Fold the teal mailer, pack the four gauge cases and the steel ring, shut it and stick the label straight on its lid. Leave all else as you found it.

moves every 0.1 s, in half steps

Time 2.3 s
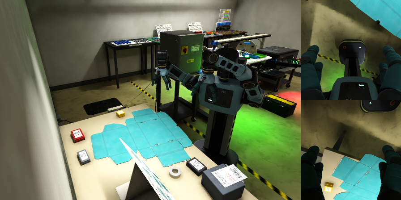C527 R519630567500600499579500439112t519434631i519566631m481566631r481434631e530611634 L575614490500600500421500561112t519566631i519434631m481434631r481566631e641596506

R503498500 L503500500
R503496500 L503498500
R503492500e499492498 L504492502e497494500
R503484500e499484498 L504484502e500486500
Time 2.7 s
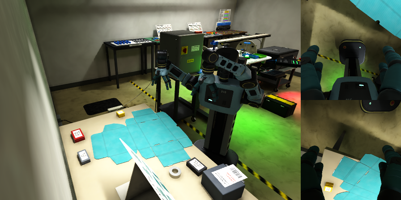C527 R519630567500600500579500439112t519434631i519566631m481566631r481434631e530611634 L575613490500600500421500561112t519566631i519434631m481434631r481566631e640596506

R503474500e500476500 L506476501e500476500
R503466500e500466500 L504466499e499468498
R503456500e500456500 L503458500e497458500
R503446500e499448498 L503448500e497450500
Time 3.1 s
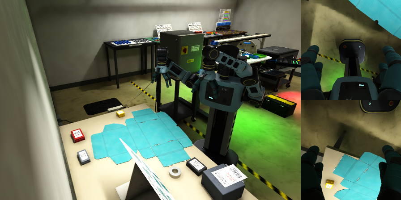C527 R519624567500600499579500439112t519434631i519566631m481566631r481434631e530606634 L575608490500600500421500561112t519566631i519434631m481434631r481566631e640591506

R503438500e500442497 L503440500e495446504
R504430502e502436496 L504432502e490444510
R504430502e502436496 L504430502e486442515
R503432500e502436496 L504430502e489442516
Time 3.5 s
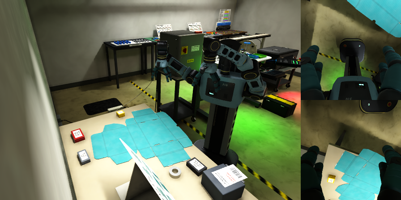C527 R519614567500600499579500439112t519434631i519566631m481566631r481434631e530597634 L575598490500600500421500561112t519566631i519434631m481434631r481566631e640582507

R503436500e500438497 L503436500e493442508
R503438500e499440498 L503440500e497442500
R504438499e499440498 L504438499e497442502
R504436499e500440497 L504438499e496440505
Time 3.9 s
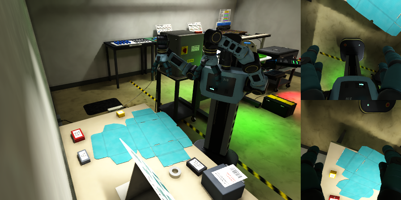C527 R519604567500600499579500439112t519434631i519566631m481566631r481434631e530587633 L575588490500600500421500561112t519566631i519434631m481434631r481566631e639572508

R503440500e499440498 L504440502e498442501
R503440500e500440500 L504440502e497444500
R503442500e500442500 L504442502e499444496
R503438500e500440500 L504440499e496444501
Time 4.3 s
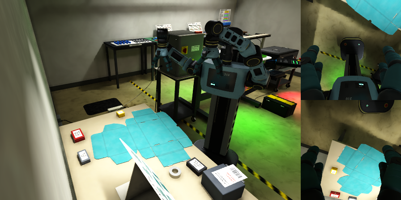C527 R519595567500600499579500439112t519434631i519566631m481566631r481434631e530578633 L575579490500600500421500561112t519566631i519434631m481434631r481566631e639563508

R503440500e500440500 L504442499e499444498
R503438500e500440497 L504438499e495442504
R504440502e499440498 L504440502e499442498
R504438502e499440498 L504438502e497442502
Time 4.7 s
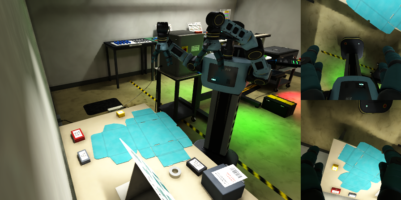C527 R519586567500600500579500439112t519434631i519566631m481566631r481434631e530569633 L575569490500600500421500561112t519566631i519434631m481434631r481566631e639554509

R504440502e499440498 L504440502e499444498
R504436499e500438497 L504438502e495442504
R504438499e500440497 L504440502e497444500
R504438499e500438497 L504440499e495442504
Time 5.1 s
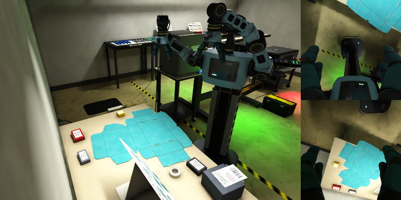C527 R519576567500600499579500439112t519434631i519566631m481566631r481434631e530559633 L575560490500600500421500561112t519566631i519434631m481434631r481566631e639544509

R503440500e500440500 L504442499e498444497
R503440500e500440500 L504440499e499444498
R503438500e499440498 L504440502e499442498
R503438500e499440498 L504438502e497442500
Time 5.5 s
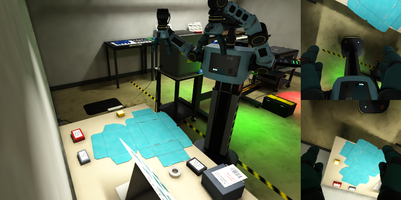C527 R519567567500600499579500439112t519434631i519566631m481566631r481434631e530550633 L575551490500600500421500561112t519566631i519434631m481434631r481566631e639535508

R504436502e500438497 L504436502e495440504
R504438502e500438500 L506438501e497442500
R504440502e500440500 L506440501e498444497
R504440499e499440498 L506442501e499444496
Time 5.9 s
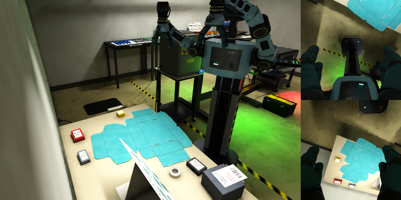C527 R519558567500600499579500439112t519434631i519566631m481566631r481434631e530540634 L575541490500600500421500561112t519566631i519434631m481434631r481566631e639525508

R504438499e500438497 L506440501e497442502
R504438499e500440497 L506440501e496444501
R503440500e499440498 L504440502e496444501
R504438502e499440498 L504440502e496444501
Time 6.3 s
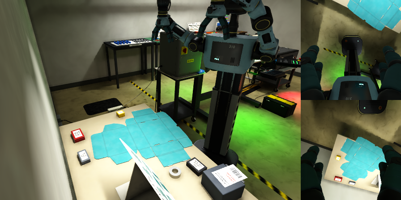C527 R519548567500600499579500439112t519434631i519566631m481566631r481434631e530531633 L575532490500600500421500561112t519566631i519434631m481434631r481566631e639516508

R504440502e499440498 L506442501e496444498
R504444502e500442500 L504446499e500446493
R504452499e498446501 L506452501e506446485
R504460499e498454501 L506460501e508452487
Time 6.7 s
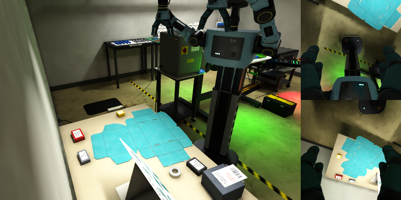C527 R519540567500600499579500439112t519434631i519566631m481566631r481434631e530522634 L575524490500600500421500561112t519566631i519434631m481434631r481566631e640507507

R504468499e497466500 L506470501e504464492
R504478502e499478498 L506480501e500478497
hold
hold
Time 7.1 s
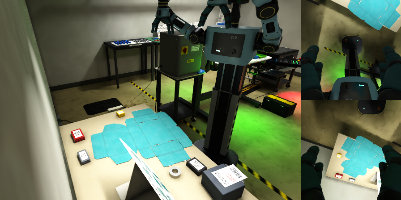C527 R519537567500600500579500439112t519434631i519566631m481566631r481434631e530518634 L575521490500600500421500561112t519566631i519434631m481434631r481566631e641502506

hold
hold
hold
B503501497
B510504490
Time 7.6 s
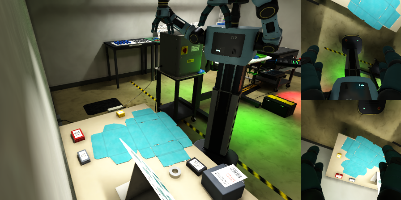C527 R519537567500600499579500439112t519434631i519566631m481566631r481434631e530518634 L575521490500600500421500561112t519566631i519434631m481434631r481566631e640502506

B518507481
B527510473
B534512466
B541515459
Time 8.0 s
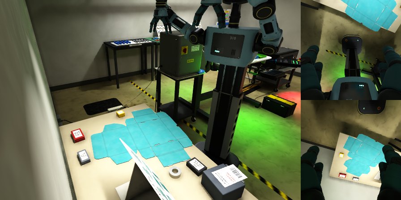C527 R514537566500600499574500433112t519434631i519566631m481566631r481434631e530517631 L565520485500600500426500567112t519566631i519434631m481434631r481566631e631502495

L500500497 B546516453
B551518449
B554518446
B556519444
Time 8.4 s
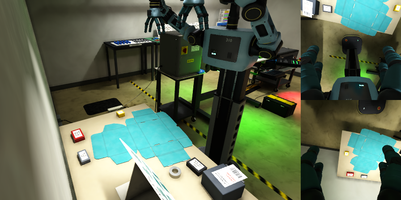C527 R505537564500600499564500423112t519434631i519566631m481566631r481434631e530518627 L542521476500600500436500577112t519566631i519434631m481434631r481566631e610502478

B556519443
B555519444
B553518447
B549517451
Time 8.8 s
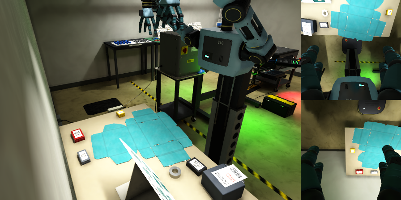C527 R494537563500600500550500414112t519434631i519566631m481566631r481434631e529518622 L516521470500600500450500587112t519566631i519434631m481434631r481566631e584502461

B544515456
B538513462
B531511468
B523509476
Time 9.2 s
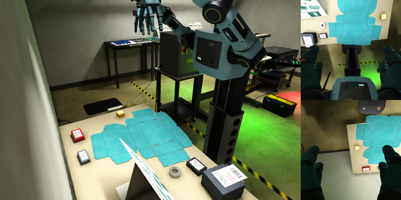C527 R486537564500600500540500408112t519434631i519566631m481566631r481434631e528518618 L498521470500600500460500592112t519566631i519434631m481434631r481566631e564502452

B515506485
B507503493
hold
hold
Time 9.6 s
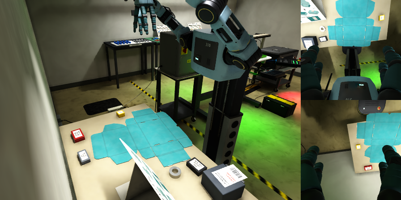C527 R484537565500600500537500407112t519434631i519566631m481566631r481434631e528518617 L493521470500600500463500593112t519566631i519434631m481434631r481566631e559502450

hold
R500500496
hold
hold
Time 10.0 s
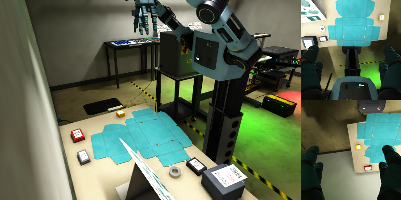C527 R485537565500600499537500407112t519434631i519566631m481566631r481434631e528518617 L494521470500600500463500593112t519566631i519434631m481434631r481566631e558502451

hold
hold
E500501
E500514
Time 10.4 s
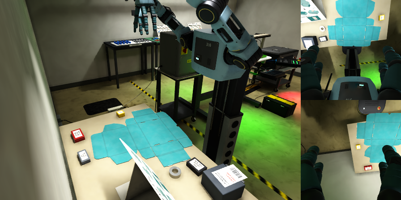C527 R485537565500600499537500407112t519434631i519566631m481566631r481434631e528518617 L494520470500600500463500593112t519566631i519434631m481434631r481566631e559502451

E499534
E499548
E499544
hold
